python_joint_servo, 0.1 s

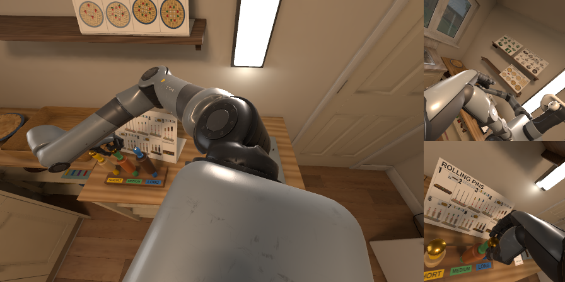R joints 64 49 -78 89 66 -107 159, 580 -267 293, 0 1 -100, -26 -96 -1, 23, tips 17 26 124, 25 66 125, 6 66 125, -14 43 57. L joints 16 60 68 114 -38 102 -105, 169 294 835, -27 -93 -24, -96 28 -1, 96, tips 17 13 122, 29 -106 123, 6 -107 125, -18 -107 121. Torso joints 870. Base. Head -71 54. Camera 73 -69 835, 19 -56 -81, -95 -32 0
right.servo_j([1.122, 0.861, -1.369, 1.557, 1.149, -1.874, 2.770])
right.gripper.move(0.023)
right.move_thumb(0.017, 0.026, 0.124)
right.move_index(0.025, 0.066, 0.125)
right.move_middle(0.006, 0.066, 0.125)
right.move_ring(-0.014, 0.043, 0.057)
left.servo_j([0.277, 1.044, 1.187, 1.990, -0.667, 1.778, -1.832])
left.gripper.move(0.096)
left.move_thumb(0.017, 0.013, 0.122)
left.move_index(0.029, -0.106, 0.123)
left.move_middle(0.006, -0.107, 0.125)
left.move_ring(-0.018, -0.107, 0.121)
torso.move(0.870)
base.move(0.000, 0.000, 0.000)
head.move(-1.247, 0.942)

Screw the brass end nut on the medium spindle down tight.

right.servo_j([1.118, 0.918, -1.404, 1.654, 1.061, -1.811, 2.642])
right.gripper.move(0.032)
right.move_thumb(0.017, 0.021, 0.124)
right.move_index(0.026, 0.072, 0.125)
right.move_middle(0.006, 0.072, 0.125)
right.move_ring(-0.014, 0.042, 0.059)
left.servo_j([0.277, 1.045, 1.189, 1.992, -0.666, 1.777, -1.829])
head.move(-1.245, 0.940)
